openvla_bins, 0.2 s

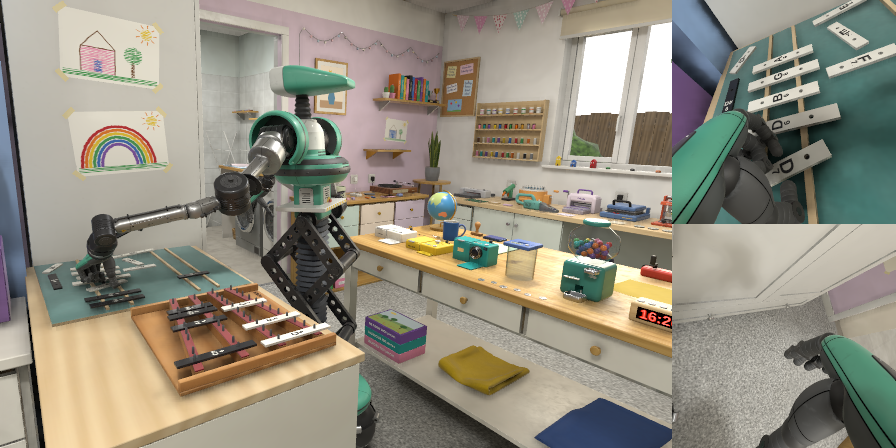R -350 -30 1969, 24 94 26, -94 15 31, 96, tips 15 -12 123, 21 106 124, 4 106 125, -13 107 122, -28 104 102. L -636 175 1181, 7 93 37, 83 15 -54, 17, tips 17 -24 106, 17 -69 108, 7 -43 74, -10 -40 66, -21 -39 60. Base. Camera 442, 3 -98 -20

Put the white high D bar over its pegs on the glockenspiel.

128 128 128 128 128 128 255 128 128 128 128 128 128 128 128 128 128 128 128 128 128 128 128 129 129 128 128 128 25 128 124 128 128 132 129 128 128 128 128 128 128 128 128 128 128 128 128
